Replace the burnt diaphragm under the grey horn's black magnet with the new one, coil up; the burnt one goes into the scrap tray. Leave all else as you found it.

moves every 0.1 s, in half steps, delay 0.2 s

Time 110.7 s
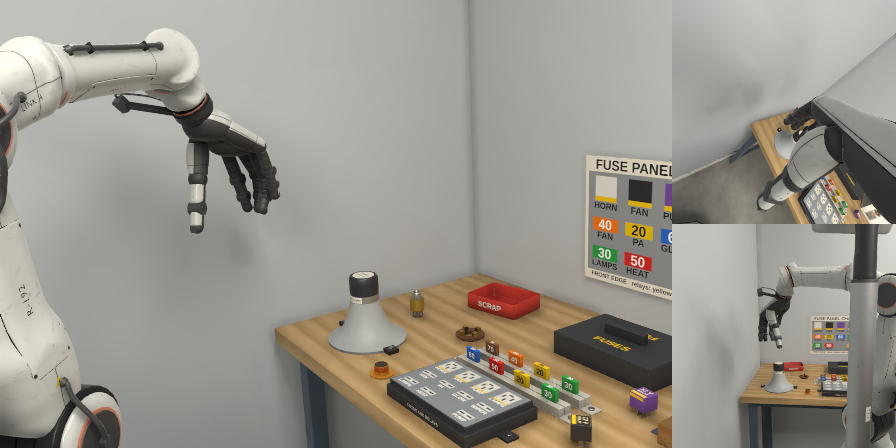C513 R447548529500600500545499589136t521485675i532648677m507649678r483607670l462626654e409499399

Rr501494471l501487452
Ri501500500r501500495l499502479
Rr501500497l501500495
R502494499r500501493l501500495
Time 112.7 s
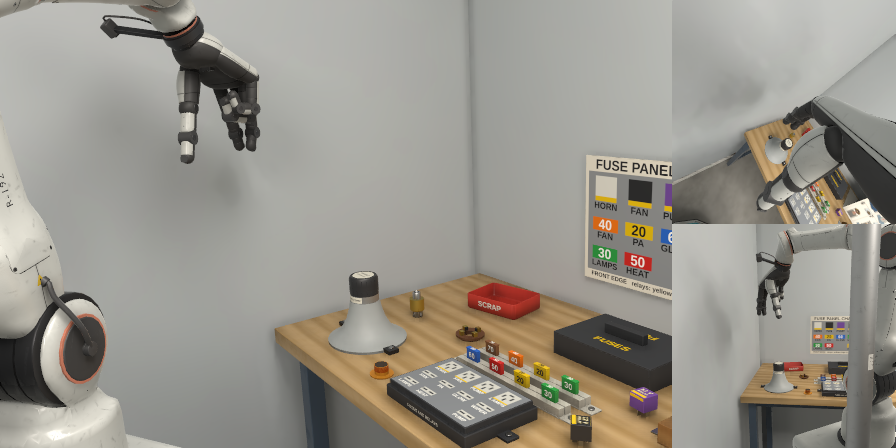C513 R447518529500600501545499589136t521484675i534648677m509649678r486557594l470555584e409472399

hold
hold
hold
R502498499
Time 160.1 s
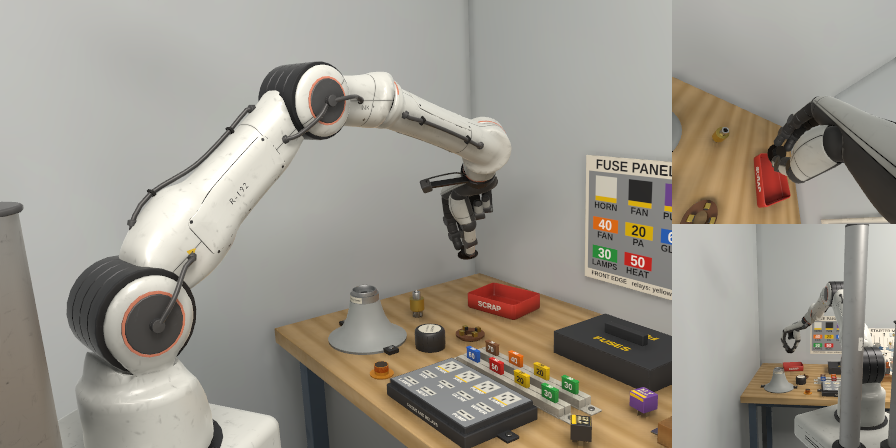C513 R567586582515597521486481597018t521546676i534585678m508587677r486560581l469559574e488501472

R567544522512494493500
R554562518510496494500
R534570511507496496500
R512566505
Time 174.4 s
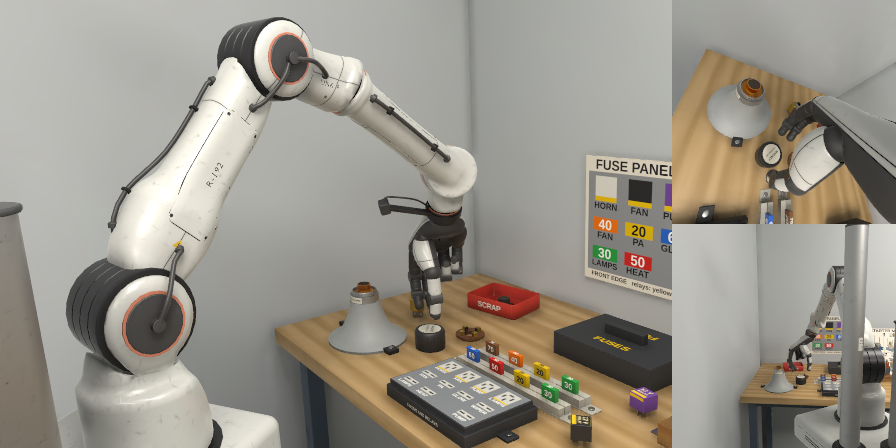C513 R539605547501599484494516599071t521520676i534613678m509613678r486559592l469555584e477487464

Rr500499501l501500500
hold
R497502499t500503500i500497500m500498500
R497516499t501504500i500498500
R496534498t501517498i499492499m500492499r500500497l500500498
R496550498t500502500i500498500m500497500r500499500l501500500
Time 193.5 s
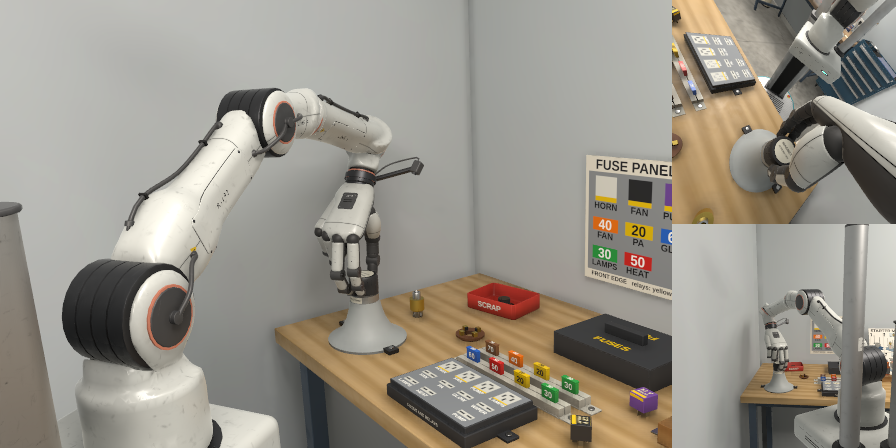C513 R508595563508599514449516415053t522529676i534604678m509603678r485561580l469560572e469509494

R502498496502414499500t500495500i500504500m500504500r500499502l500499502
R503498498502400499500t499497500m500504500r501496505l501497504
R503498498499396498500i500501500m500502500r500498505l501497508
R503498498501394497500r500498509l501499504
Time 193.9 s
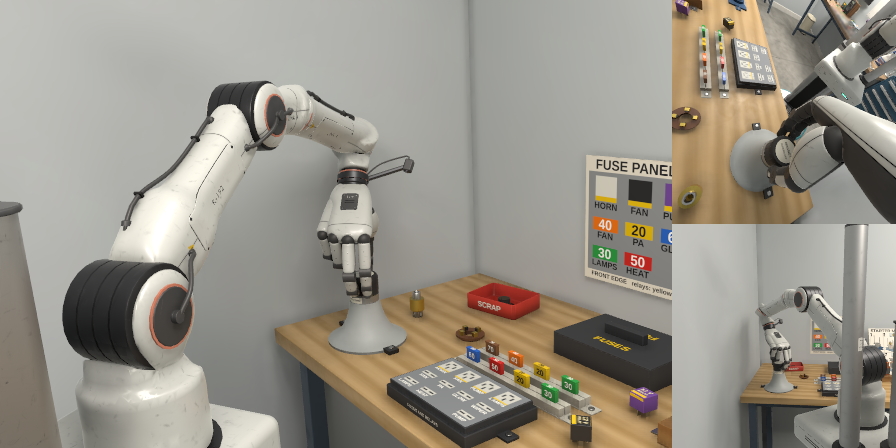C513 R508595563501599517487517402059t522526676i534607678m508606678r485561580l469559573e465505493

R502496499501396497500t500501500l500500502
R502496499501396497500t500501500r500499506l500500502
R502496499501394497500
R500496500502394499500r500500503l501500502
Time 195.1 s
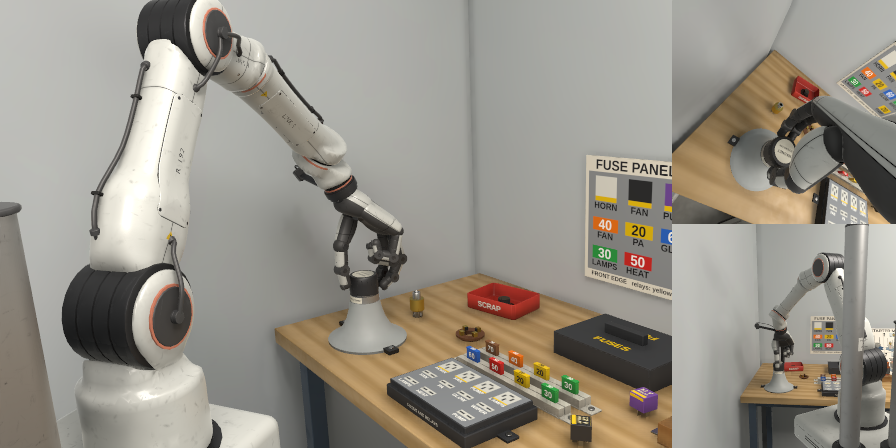C513 R508595563486599491584517551061t522525676i534608678m508608678r486557594l469556584e453478465

R499498498503450501500
R499496498504452502500
R499496498504452502500
R499498498503452501500
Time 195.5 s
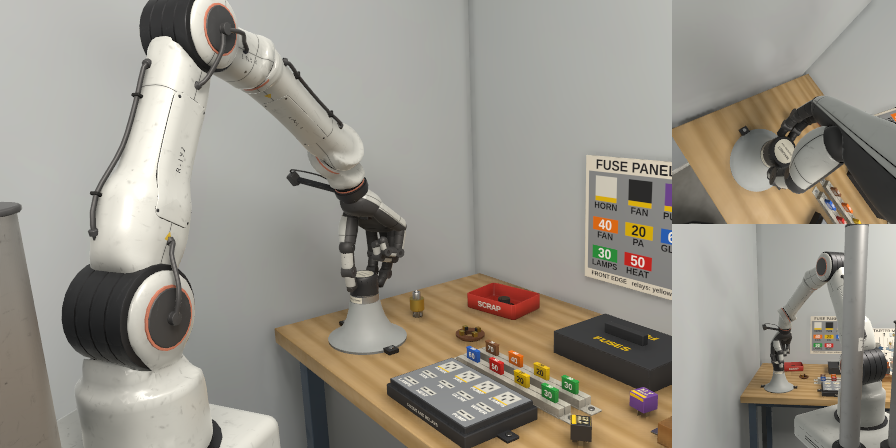C513 R508595563491599487557516581061t522525676i534608678m508608678r486557594l470555584e455477463

R497498499503450501500
R497498499502446503500
R496498498502442503500
R497498499502438503500
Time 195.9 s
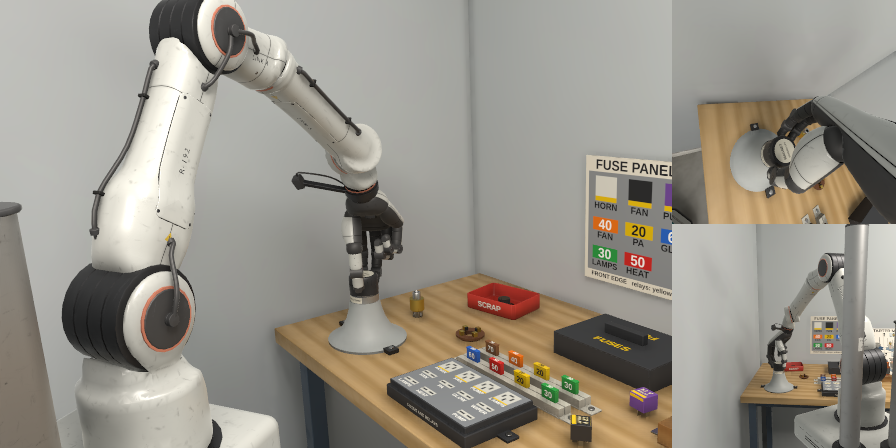C513 R508595563497599485524515596061t522525676i534608678m508608678r486557594l470555584e458478463

R496496498501432502500
R498498497501424502500
R498498497501418502500
R498498497502412503500
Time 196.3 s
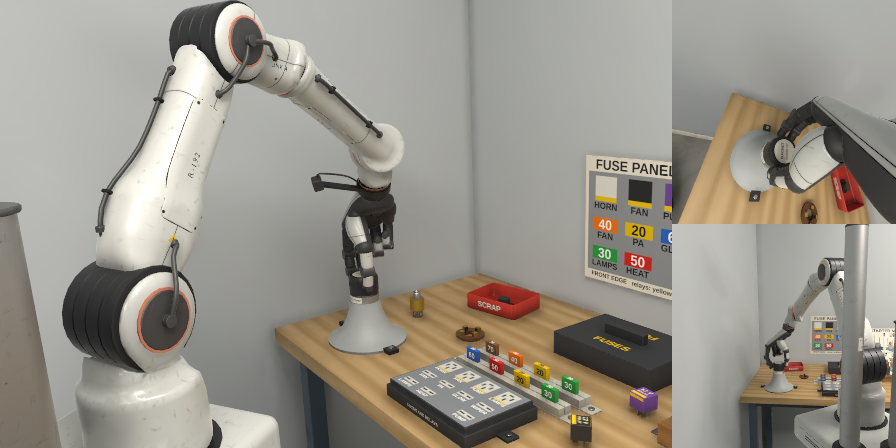C513 R508595563504599485477516596061t522525676i534608678m508608678r486557594l470555584e463482466

R496498498499410503500
R498500497499414503500
R498500497499432503500
R498500497498466504500
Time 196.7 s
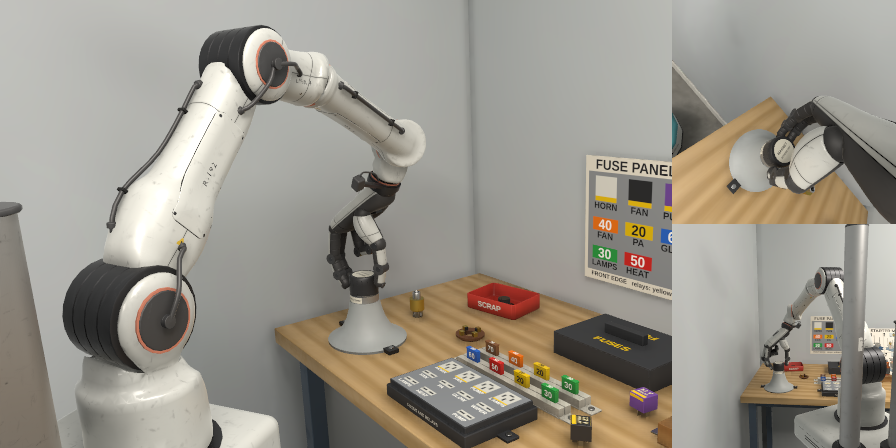C513 R508595563513599492424515563061t522525676i534608678m508608678r486557594l470555584e470490474

R498498497497492502500
R499498498498500501500
hold
R499500498
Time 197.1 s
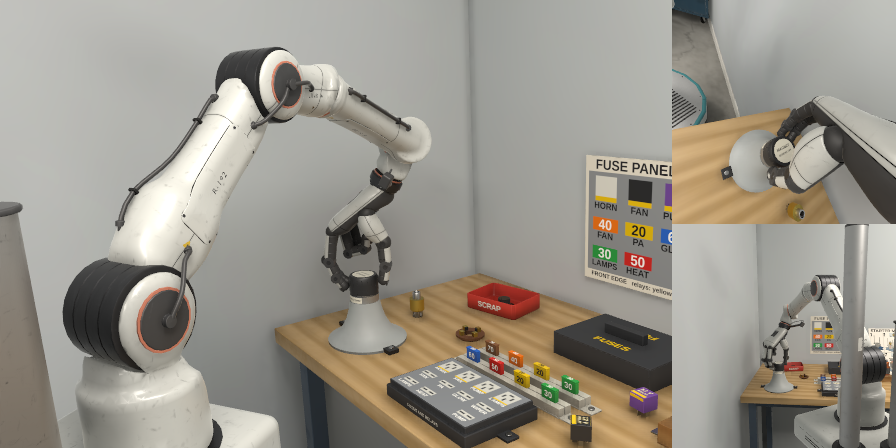C513 R508595563514599496408515536061t522525676i534608678m508608678r486557594l470555584e473495479

Rt500504500i499495500m501495500
R498498497499502498500t500505500
Ri500495500m500495500
R499498498499502498500t500499500i500499500m500499500
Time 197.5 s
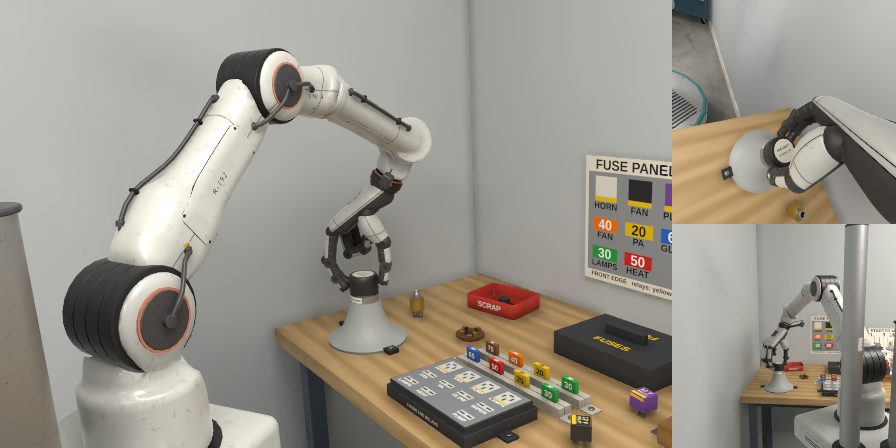C513 R508595563514599495408515536060t522526676i534607678m509607678r486557594l470555584e473496480

R499498498498512501500t501512498i499494499m500494498r500500498l500500499
R500498500500538500500t502527494i498487497m500487496r500500496l500500497
R502498499500564500500t504541488i498480495m499481493r500500496l501501496
R502498499501582497500m499482494r500500496l501501496
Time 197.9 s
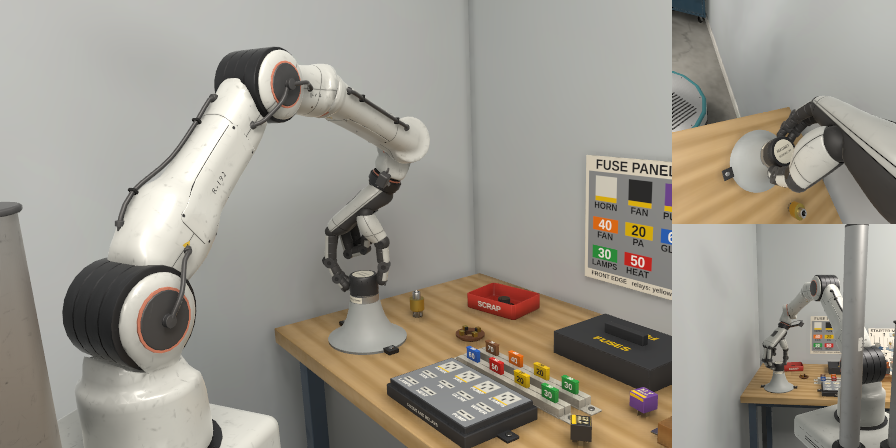C513 R507595563514599493410516540054t521528676i534603678m509604678r486557594l470555584e473495479

R502498499501590497500t504541488i498480495m499481494r500500496l501501496
R502498499501588497500r500500496
R502498499501582497500t505540488r500501496l500501497
R502498499501574497500r500501496l500501497
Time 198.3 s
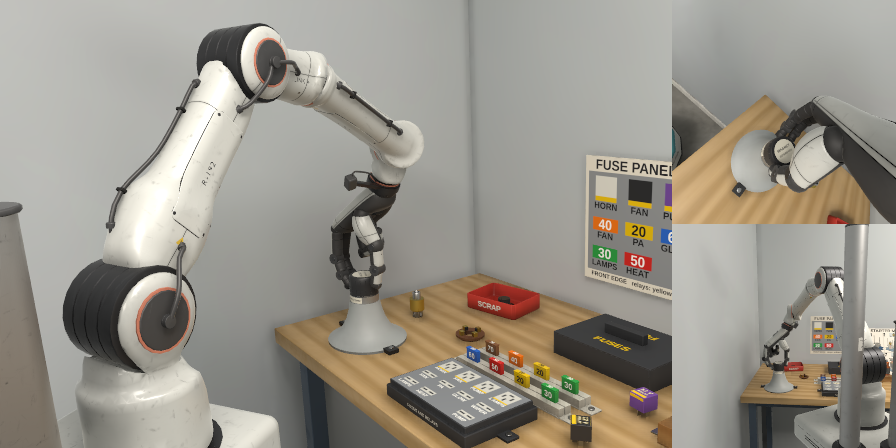C513 R508595563508599486445516582050t521530676i534602678m509602677r486557588l470556579e468487471

R501498497500568496500
R501498497500562496500r500501496l500501497
R501498497500556496500
R501498497498552497500
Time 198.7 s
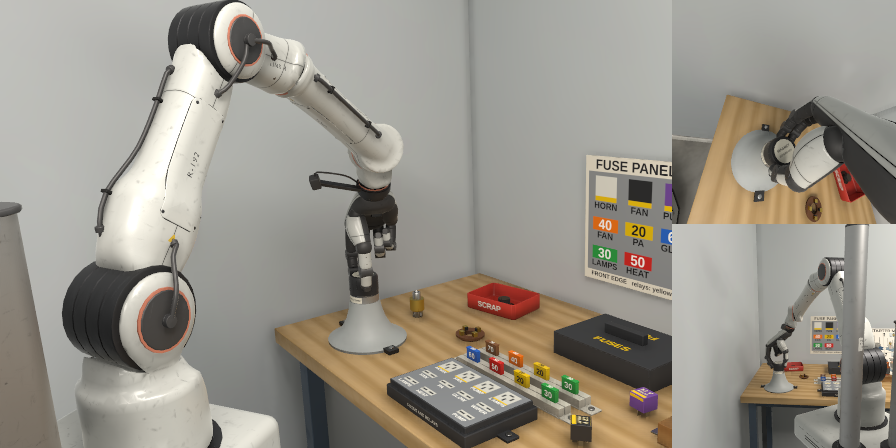C513 R508595563499599484498516599050t521530676i534602678m509602677r486558584l470558575e461480465

R501498497499550498500r499502498l500501499
R501500497499550498500
R502500496496550498500
R502500496496548498500
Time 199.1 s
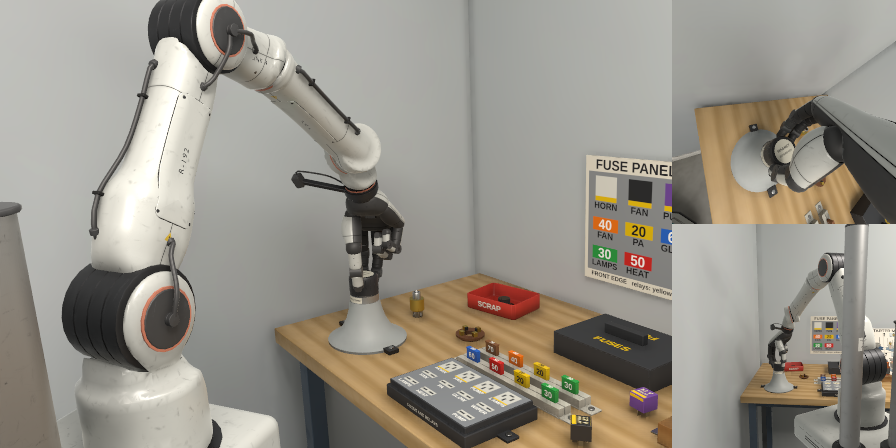C513 R508595563493599486537515592050t521530676i534602678m509602677r486559581l469559573e457477462

R502500495496550498500
R502500495497554499500
R502500496497556499500
R502500495497564499500
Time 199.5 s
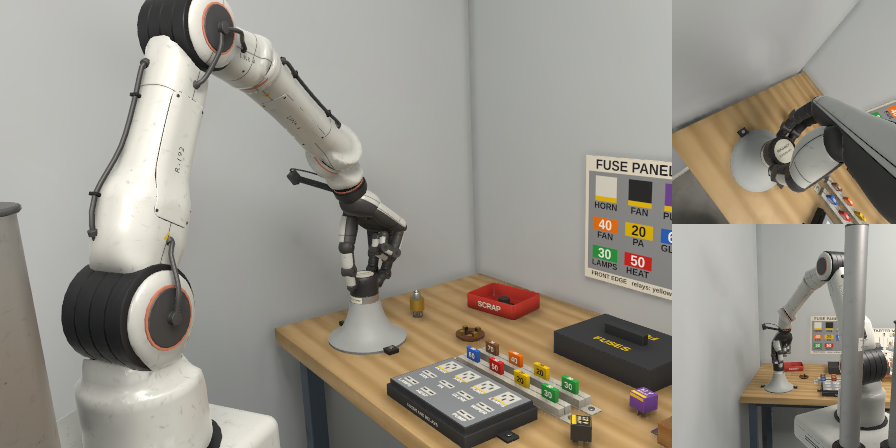C513 R508595563489599489568515572050t521530676i534602678m509602677r486560580l469559573e454477462

R502500495497574499500
R502500495497584499500
R502500495496596500500
R499500494496602500500
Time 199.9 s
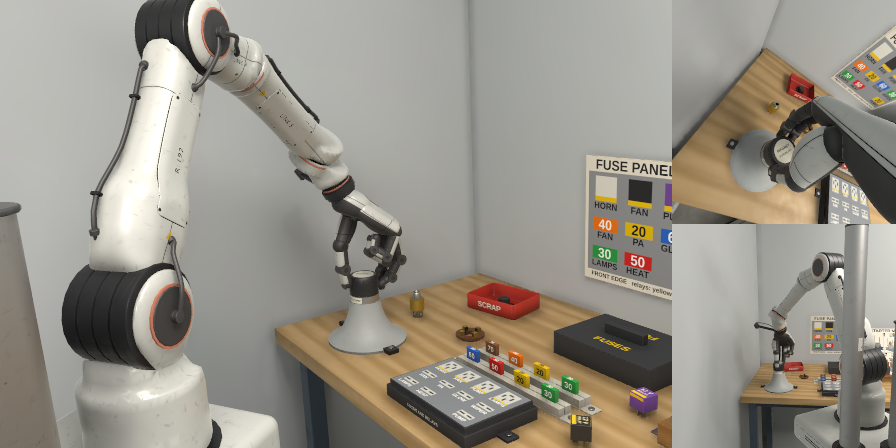C513 R508595563485599496594515531050t522530676i534602678m509602677r486560580l469559573e452478466

R499500494497606499500
R499500494498606501500
R499498494497604502500
R498500497498604504500
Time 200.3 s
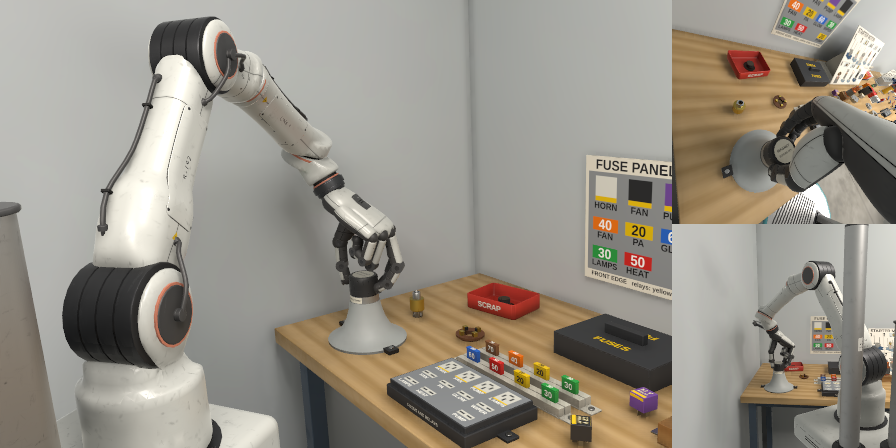C513 R508595563487599507590515459050t522530676i534601678m508602677r486560580l469559573e453485478

R498500497499606503500
R498498497499606503500
R496500498499606503500
R496500498501600502500
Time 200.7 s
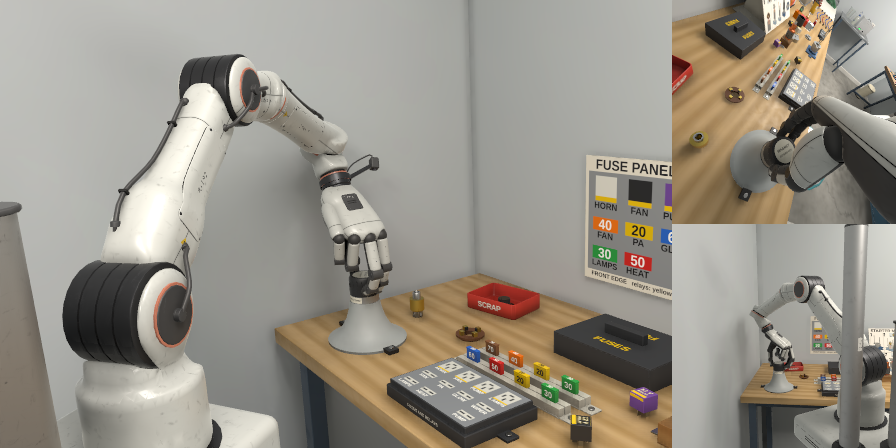C513 R508595563496599515534515407050t521530676i534602678m508602677r486560580l469559573e459498490

R497498499501592502500
R497498499502570503500
R499498498502536503500
hold
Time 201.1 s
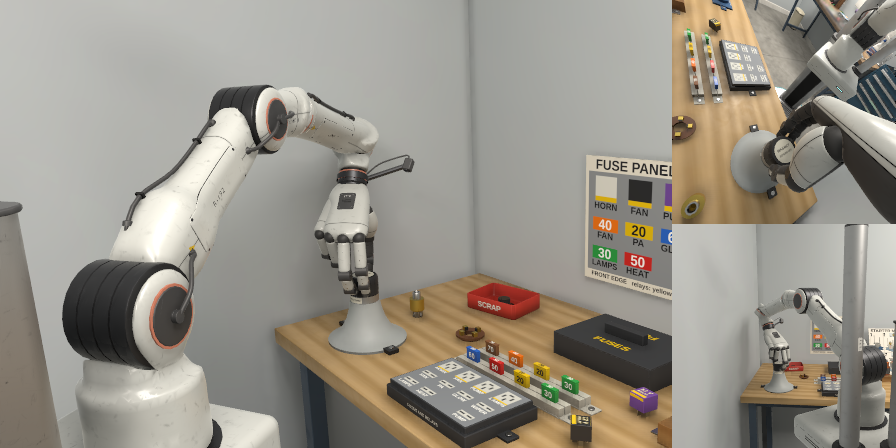C513 R508595563508599513462515409050t521530676i534602678m508602677r486560580l469559573e467508495

hold
R499498498504498502500t504533492i497483497m500485496r500501499
R500498500505498504500t502513498i499494499m500494499
R500498500504498502500t500499500i501500500m500501500r500499500
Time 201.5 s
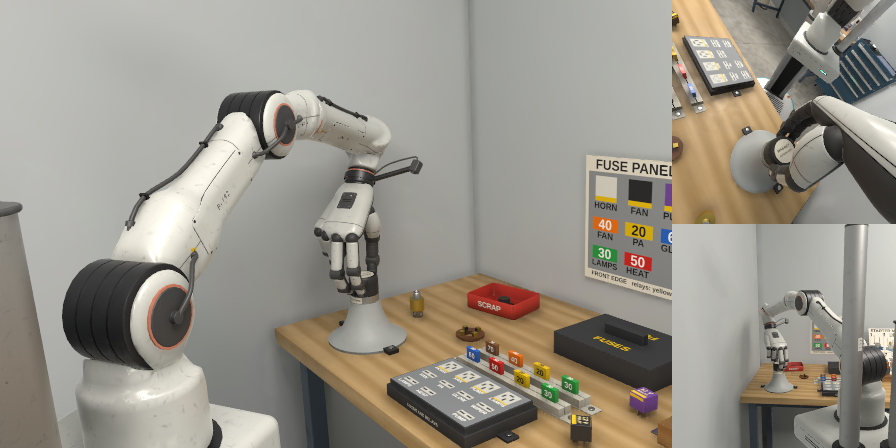C513 R508595563509599512448515416050t521531676i534602678m508602677r486560580l469559573e469510495

R500500500503492501500t499499500i500501500r500499500
R500500500502466499500t499498500i500501500m500501500
R501498497502438499500t499498500i500501500m500502500
R502498496502416499500t500495500i500503500m500504500r500500501l500499501
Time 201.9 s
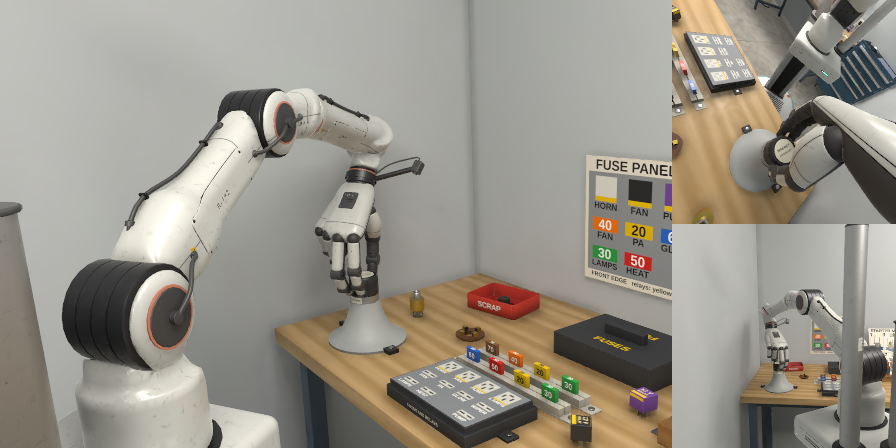C513 R508595563507599514450516415054t521529676i535604678m508604678r486559580l469559573e469509494

R505498497502400499500t500496500i499504500m500504500r500500505l501497504
R503498498501394497500t500498500m500502500r500499505l502496506
R502498499501392497500i499500500r500498509l501498507
R502496499501394497500t500501500i500499500
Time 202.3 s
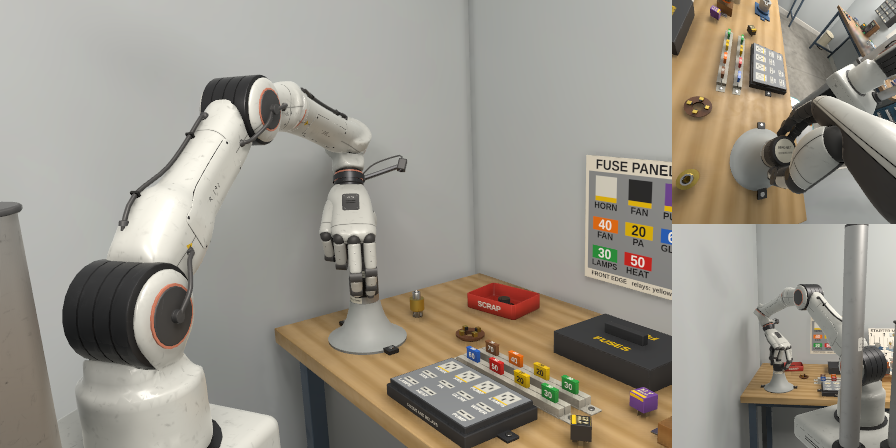C513 R508595563498598517505517402062t521524676i534608678m508608678r486559581l469558574e463502492

R502496499501394497500m501499500r500499506l501499503
R503496501501394497500l501500502
R501498502502394499500r500500503l501500503
R500498500503394498500
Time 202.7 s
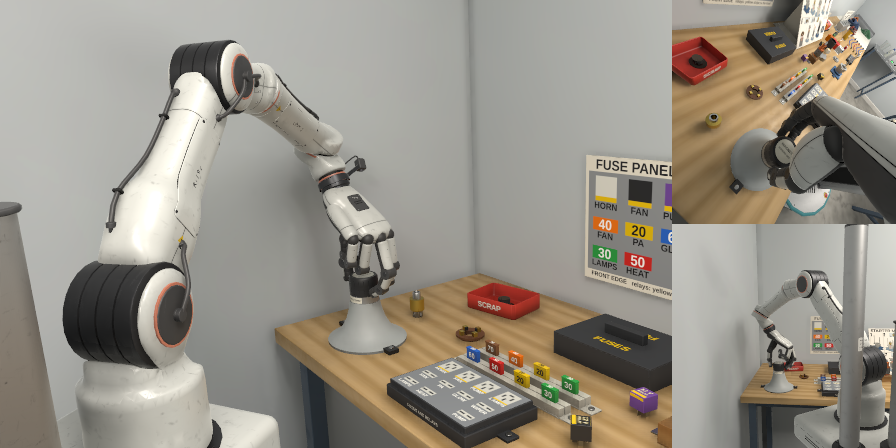C513 R508595563487598511574517435062t521525676i533608678m509608678r486557590l470556581e455490483

R500496500503396498500l500500502
R498496501503404498500
R498496501504412500500
R499498498504424500500
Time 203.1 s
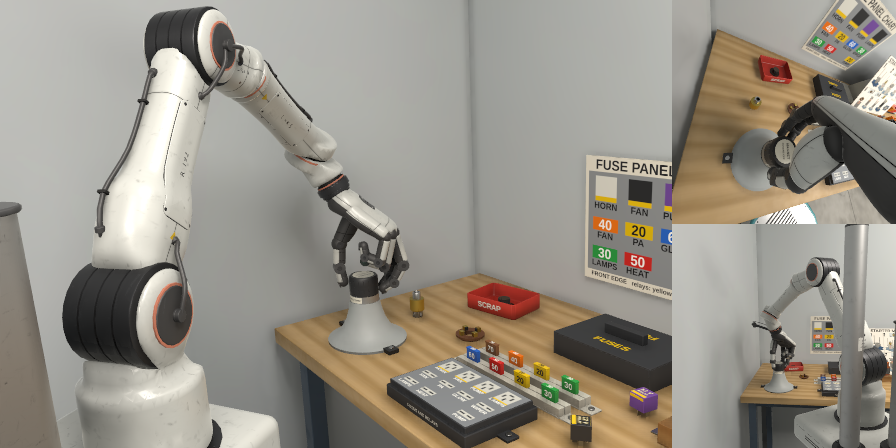C513 R508595563483598499598517507061t521525676i534608678m509607678r486557593l470555584e452480470

R499496498504436500500
R499496498504442500500
R499496498504448500500
R499498498503450501500
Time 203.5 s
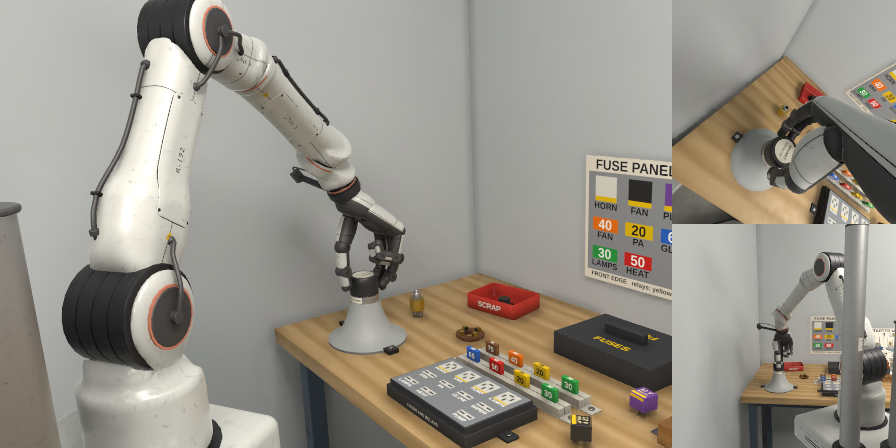C513 R508596563486599490578517560061t521525676i534608678m509607678r486557593l470555584e453477464

R499498498503452501500
R500496500503452501500
R499496498503452501500
R497498499504450502500
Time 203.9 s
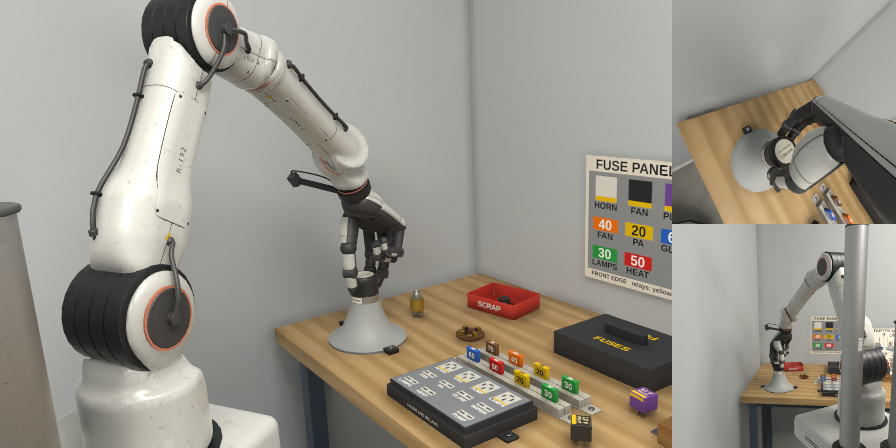C513 R508595563492599487550516585061t521525676i534608678m509607678r486557593l470555584e456477462

R497498499504446502500
R499498498501442502500
R499498498501438502500
R497498499501432502500
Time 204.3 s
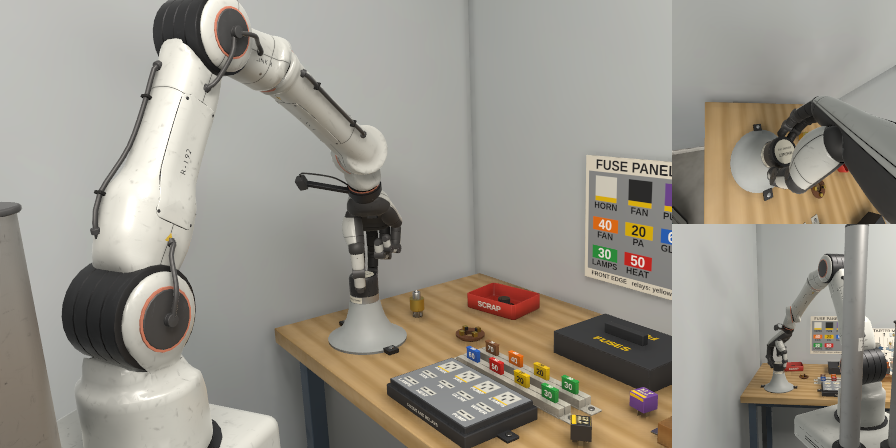C513 R508595563498599485514515598061t521525676i534608678m509607678r486557593l470555584e459479463

R496498498503424501500
R498498497502418503500
R498498497502412503500
R498498497501410502500
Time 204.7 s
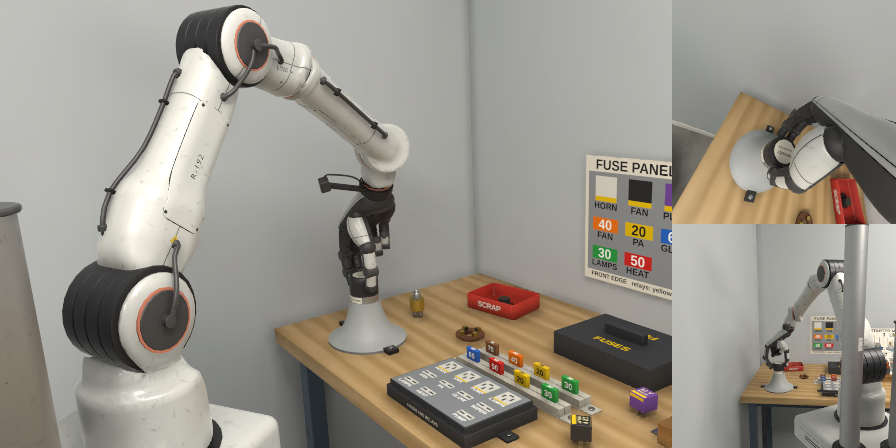C513 R508595563506599486464515592061t521525676i534608678m509607678r486557593l470555584e465483468

R497498495500414500500
R498498497498428501500
R499500498498462504500
R499500498498488504500
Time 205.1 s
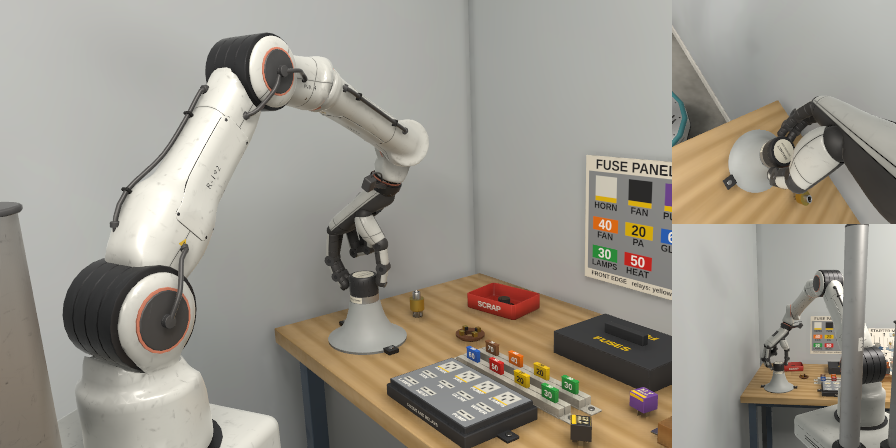C513 R508595563514599494415515551061t521525676i534608678m509607678r486557593l470555584e472492476

hold
hold
R499498498499502498500t500504500i500496500m500496500
R498498497498502497500t500505500i500495500m500495500
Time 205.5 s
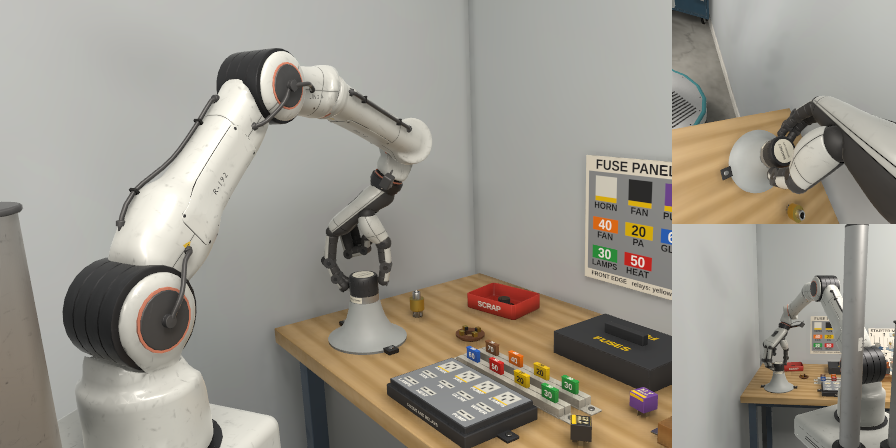C513 R508595563513599496408514535061t521525676i534608678m509607678r486557593l470555584e473496480

Ri500495500m500495500
R499500498497506499500t501499500i500495500m499500500
R500500500500530500500t501506499i500497499m500497499
R502500499500556500500t502522496i499490498m499490497r500501497l500501497
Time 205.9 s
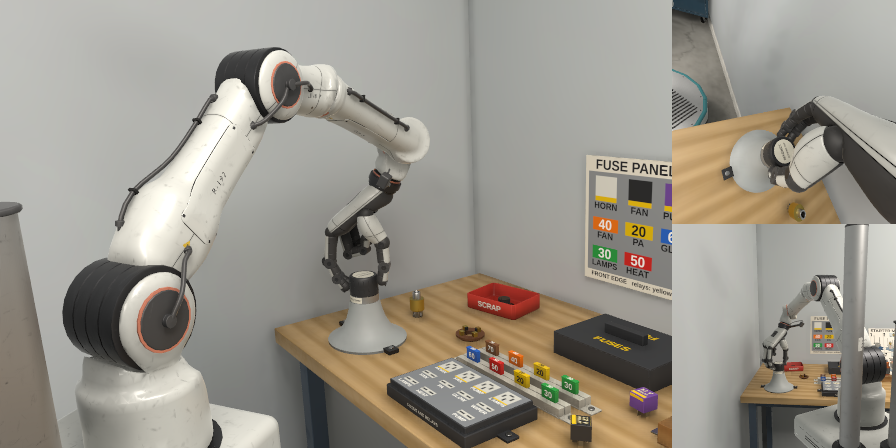C513 R507595563515599494408516536055t521527677i534604678m509604678r486557593l470555584e473495479

R502496499502576499500t503538491i498484496m500483495r500500496l501501496
R502496499501588497500t504540489i498480496m499481494r500500496
R502496499501588497500t505541488i497479495m500480494r500500496l501501496
R502496499501586497500i497479495r500500496
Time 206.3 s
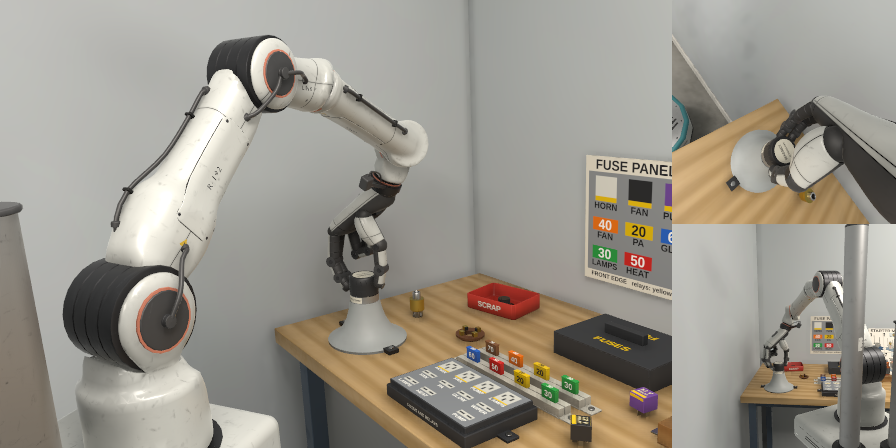C513 R508596563511599488427516567051t520530676i534602678m509602677r486558591l470556582e470490475

R501496497502578496500r500500496l501501497
R501498497501574497500r499501496l500501497
R501498497501566497500
R501498497498560497500r500501496l500501497
